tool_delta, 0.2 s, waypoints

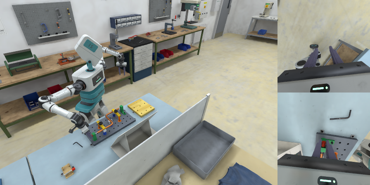R -434 1057 906, 19 97 16, -66 0 75, 18. L -235 964 1875, 0 100 0, 99 0 -15, 50. Base. Camera 1147, -1 56 83, 100 2 0

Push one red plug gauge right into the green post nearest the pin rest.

R500500500500500500482 L500500500 B500500500
